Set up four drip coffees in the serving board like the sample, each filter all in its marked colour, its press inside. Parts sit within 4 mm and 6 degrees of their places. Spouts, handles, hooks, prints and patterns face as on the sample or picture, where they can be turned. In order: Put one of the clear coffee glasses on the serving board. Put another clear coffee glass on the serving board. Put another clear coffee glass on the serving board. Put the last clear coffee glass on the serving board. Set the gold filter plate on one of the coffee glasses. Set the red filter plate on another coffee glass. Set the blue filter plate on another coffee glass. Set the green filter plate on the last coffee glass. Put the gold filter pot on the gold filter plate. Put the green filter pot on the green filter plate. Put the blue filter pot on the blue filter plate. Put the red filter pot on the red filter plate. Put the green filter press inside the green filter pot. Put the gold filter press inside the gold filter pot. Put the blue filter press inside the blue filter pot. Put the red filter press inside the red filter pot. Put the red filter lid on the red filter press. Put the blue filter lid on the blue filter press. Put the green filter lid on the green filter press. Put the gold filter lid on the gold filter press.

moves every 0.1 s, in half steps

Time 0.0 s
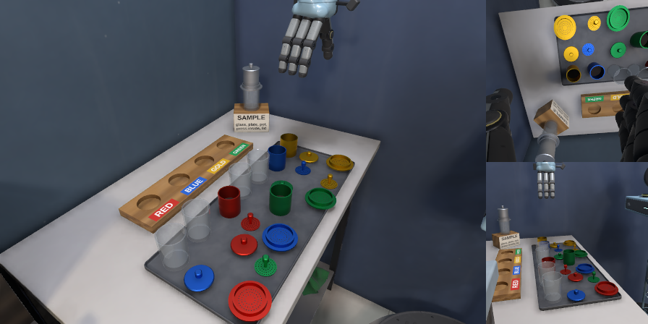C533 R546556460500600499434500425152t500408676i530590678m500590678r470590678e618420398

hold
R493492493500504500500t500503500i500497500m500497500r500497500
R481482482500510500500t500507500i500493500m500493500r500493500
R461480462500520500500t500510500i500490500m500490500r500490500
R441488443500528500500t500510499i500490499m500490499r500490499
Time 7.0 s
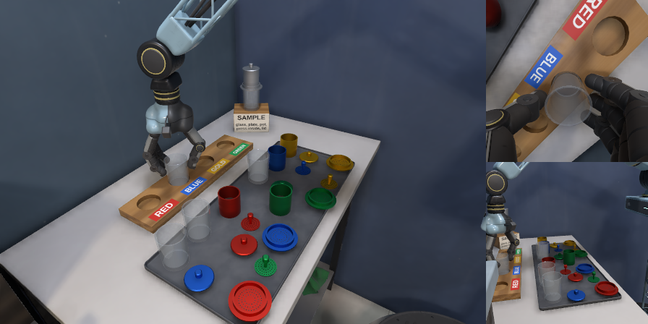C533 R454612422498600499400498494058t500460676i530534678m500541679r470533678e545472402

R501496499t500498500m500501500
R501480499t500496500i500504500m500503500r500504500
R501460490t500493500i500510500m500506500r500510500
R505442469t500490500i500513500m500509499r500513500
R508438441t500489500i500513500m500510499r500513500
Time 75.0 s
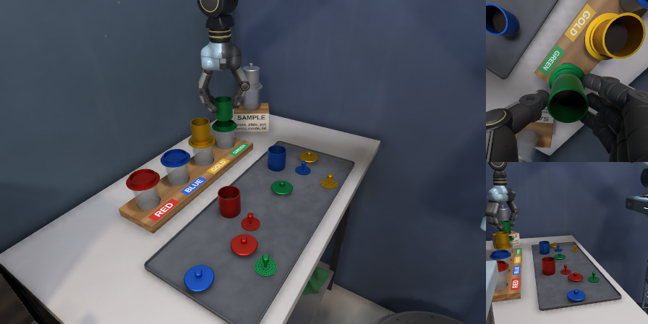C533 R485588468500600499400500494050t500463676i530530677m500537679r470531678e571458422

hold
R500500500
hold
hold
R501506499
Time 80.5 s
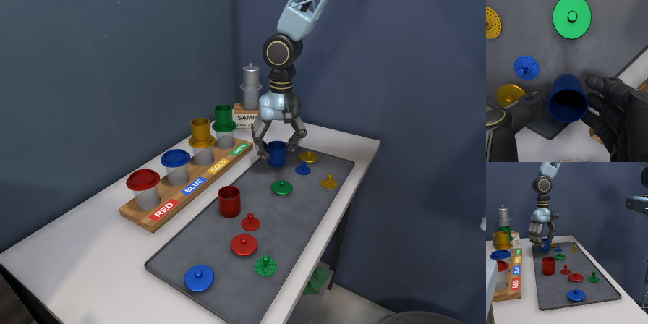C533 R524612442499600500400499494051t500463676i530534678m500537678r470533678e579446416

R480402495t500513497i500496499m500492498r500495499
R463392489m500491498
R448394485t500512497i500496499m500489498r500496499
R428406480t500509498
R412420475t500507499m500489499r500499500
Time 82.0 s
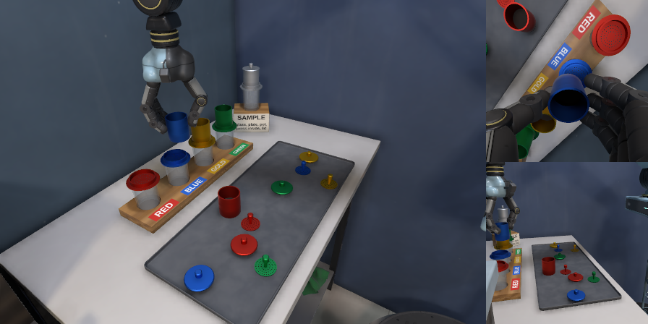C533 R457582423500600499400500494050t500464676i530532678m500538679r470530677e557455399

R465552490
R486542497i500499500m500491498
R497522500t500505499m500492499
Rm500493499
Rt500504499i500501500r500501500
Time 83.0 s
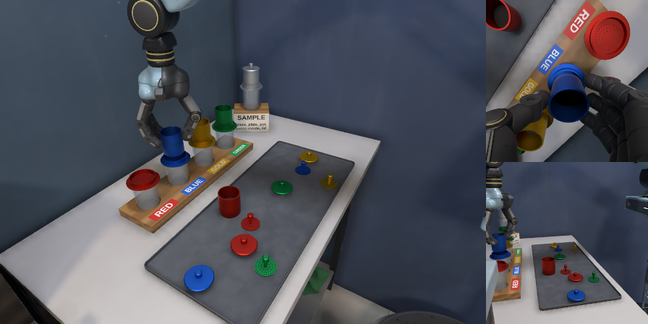C533 R454590422498600499400498494050t500464676i530532678m500538679r470531677e552461400

R504522501t500506499i500499500m500492498r500499500
R503526500
R500522500
R500512500
R500504500
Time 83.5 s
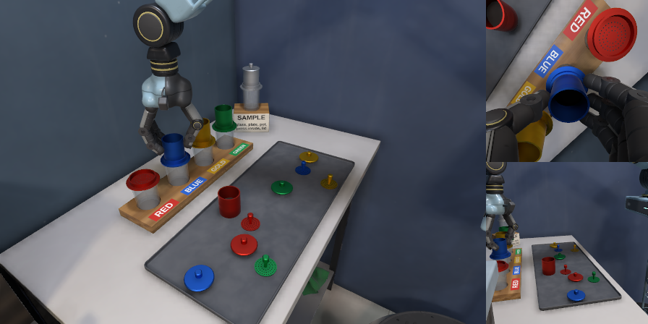C533 R455596422497600498400497494050t500465676i530531678m500538678r470530677e552463401

hold
Rt500505499i500501500m500493499r500501500
Rt500504499
Rt500503499m500495499
R500500500t500501500i500499500m500498500r500499500
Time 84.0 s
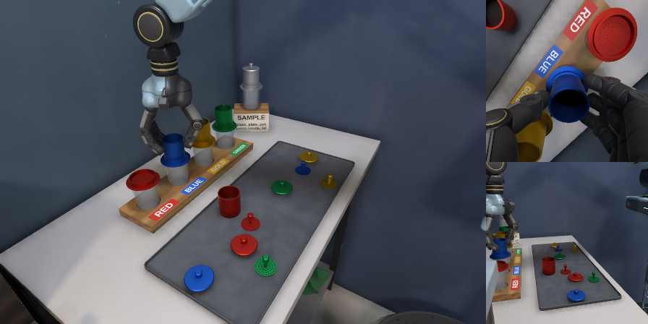C533 R455596422497600498400497494050t500464676i530532678m500538679r470531677e552463401

R500502500t500499500i500499500m500501500r500499500
Ri500501500r500501500
Rt500499500m500501500
Rt500499500i500502500r500502500
R500496500t500496500i500504500m500503500r500504500
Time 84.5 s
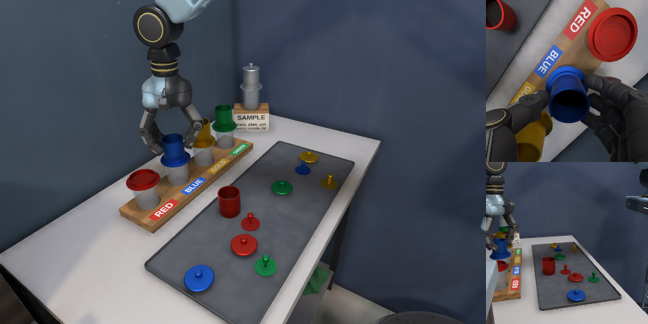C533 R455596422497600498400497494053t500463676i530533678m500540679r470532677e552463401

R500480500t500493500i500508500m500506500r500509500
R504458499500498500500t500490500i500511500m500509499r500512500e516480501
R514434491501496499500t500489500i500512500m500510499r500513500e530462495
R528424480501492499500t500490500i500511501m500509500r500512501e539448488
R551434460501490499500t500493500m500505500e548434477
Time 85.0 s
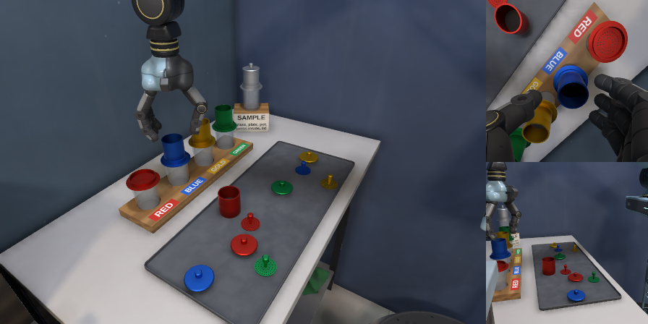C533 R458583420497600499401497490078t500450676i530548678m500552678r470548678e557456400

R570456443500488497500i500504500m500501500e553430471
R584484431500488497500m500499500
R588504430500488497500m500498500
R587526431500488497500
R583540436500488497500
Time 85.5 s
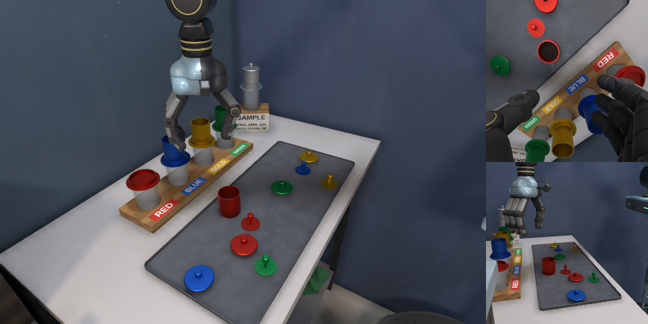C533 R479582403498600499402498480080t500448676i530551678m500551678r470551678e569441393

R572564444500486497500
R556580454499488499500
R538592470499488499500
R522590483500490497500
R511576491500492497500
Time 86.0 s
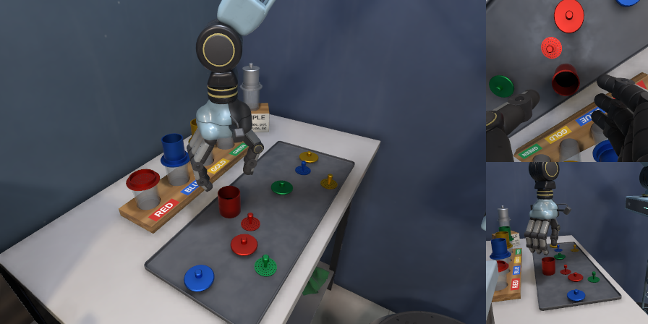C533 R490602394500600499405500470080t500448676i530551678m500551678r470551678e566443391

R506554494500494500500
R503528500
hold
hold
hold
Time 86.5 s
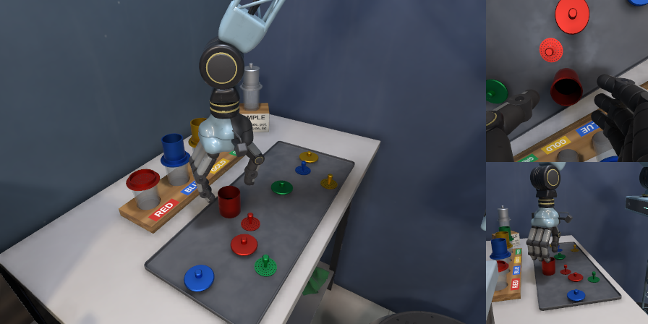C533 R491608394499600499405499468080t500448676i530551678m500551678r470551678e562447392

hold
R500526500t500502500i500498500m500498500r500498500
R500552500t500505500i500495500m500495500r500495500
R500560500t500509500i500491500m500492500r500492500
R500542500t500511500i500489500m500490500r500490500
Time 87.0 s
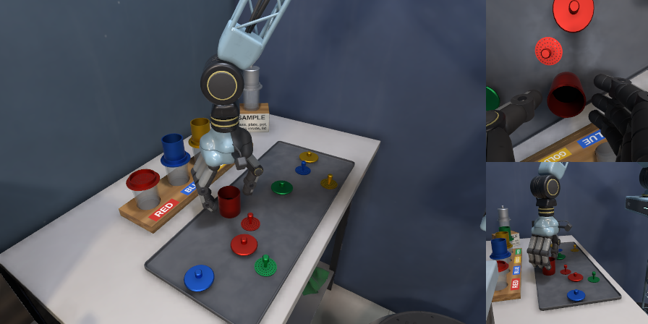C533 R490616394500600499405500468072t500452676i530546678m500547678r470546678e558452393

R501520499t500512500i500489500m500489500r500489500
Rt500507500i500495500m500494500r500494500
Rt500504499
Rt500501500i500499500m500499500r500498500
Rt500504500i500495500m500495500r500495500
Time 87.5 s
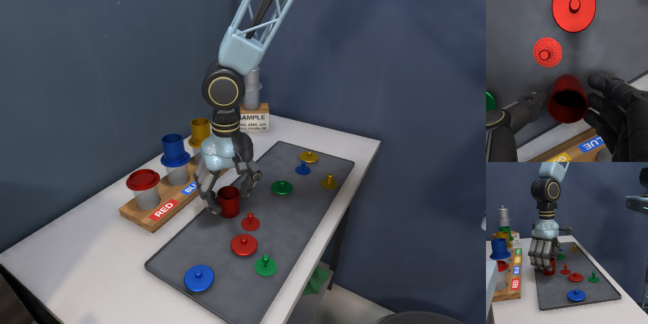C533 R491618394499600499405499468053t500461676i530537678m500538678r470537678e556453393

R501496501i500498499m500498499r500498499
R500480500t500509498i500497499m500496499r500497499
R497458500t500513497i500495499m500493499r500495499
R490430502m500492498
R479414502i500495499m500488498r500495499
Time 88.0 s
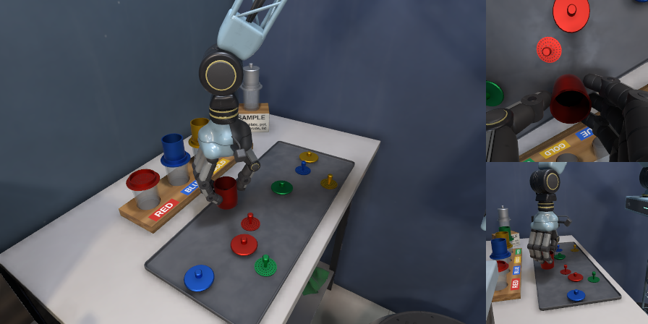C533 R489609394499600499405499468049t500467675i530530677m500540679r470530677e560449393

R458406503t500508498m500489498
R439410505t500506499i500499500r500499500
R419424508t500504500i500501501m500490499
R407440509t500503500i500502501m500491499r500501501
R395458510r500502501
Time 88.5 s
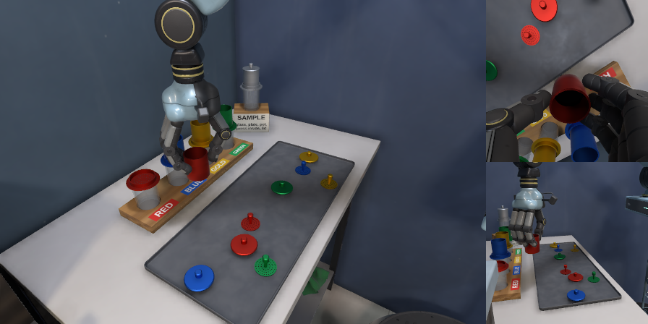C533 R471590396500600499405499468050t500466676i530530677m500539679r470529677e562446391

R390472510t500503499i500502500m500493499
R387482510t500502499r500502500
R390490510t500501499i500502500
R402500508m500494499
R418508506t500504499i500500501m500492499
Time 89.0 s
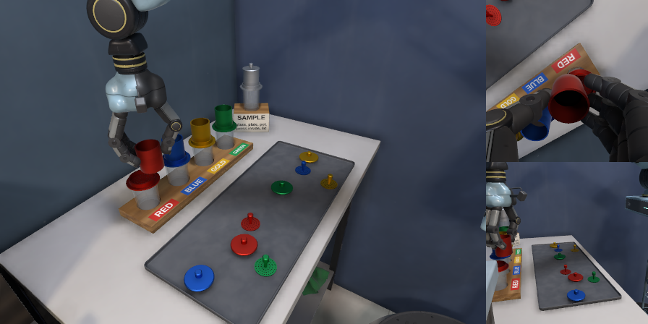C533 R445587398500600499405500468051t500464676i530532677m500538679r470531678e548462391

R445514505t500507499i500498500m500492499r500499500
R469518503t500508499m500491499r500498500
R489512503m500491498
Rt500506499m500492499
R500498500t500504499m500493498r500501500
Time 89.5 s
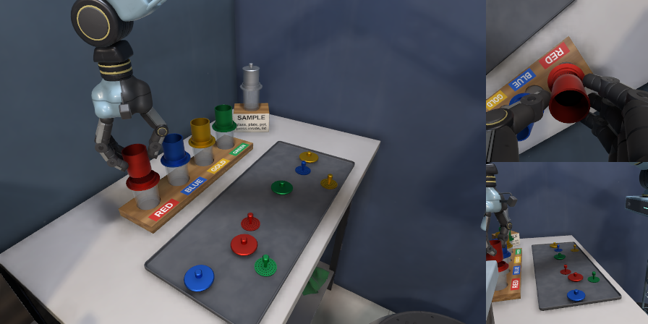C533 R439590399500600499405499468050t500465676i530530677m500539679r470530678e543469391

Rt500503499i500501500
Rt500502499r500502500
R501502501i500502500m500494499
R506508503499500504500t500504499i500501500m500493499
R506518503t500506499i500499500m500492499r500499500
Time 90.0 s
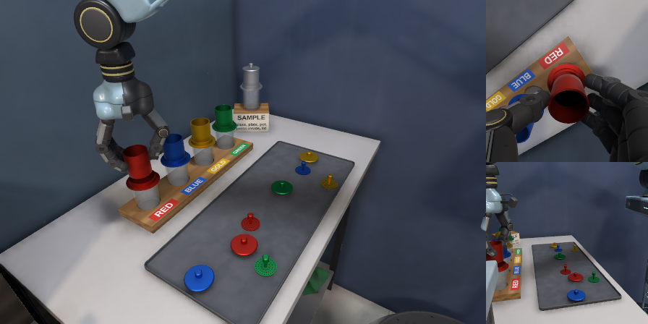C533 R439591399498600499405498468050t500464676i530532678m500538678r470532678e543469391

R506524503t500508499i500498500m500491499r500498500
R501526499
R501522499t500507499
R500512500t500505499m500492499
R501504501t500503499i500501500m500493499r500501500
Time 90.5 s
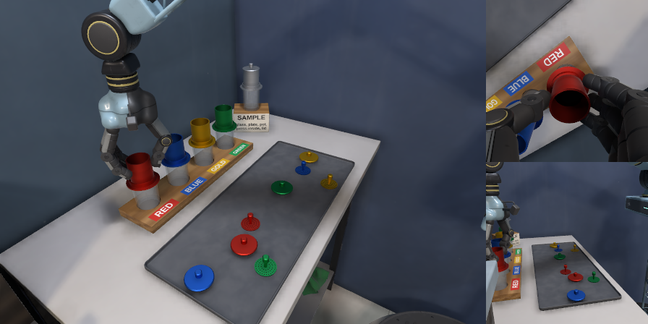C533 R440596399498600499405497468050t500465676i530530677m500539679r470530678e542470392

Rt500502499i500502500r500502500
hold
Rt500502500m500494499
Ri500501500m500494499r500501500
R500500500t500494503i500514503m500502501r500513503
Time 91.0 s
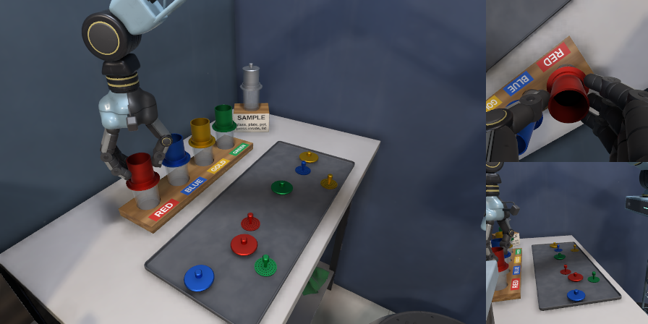C533 R440596399498600499405497468051t500464676i530533678m500538679r470532678e542470392

Rt500475506i500543503m500515503r500538504
Rt500460504i500565494m500538503r500574490
Rt500455498i500571479m500543499r500568483
Rt500466495i500543483r500550477
Rt500479494i500521488m500519495r500522486
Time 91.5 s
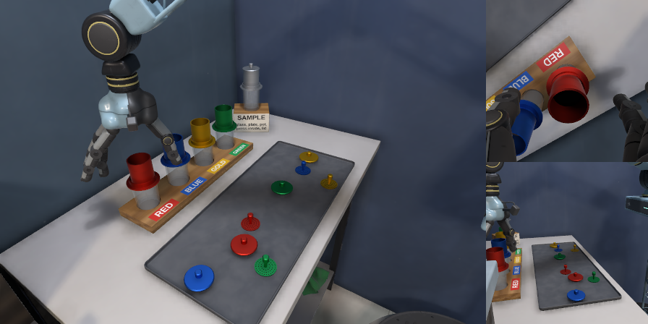C533 R440596399498600499405497468145t500415679i530614665m500583680r470616664e542470392

Ri500510492r500512491
Rt500495498i500509493r500506495
R500496500t500499499m500499500
R500482500t500503499i500504497m500494500
R504468499t500507500m500491500
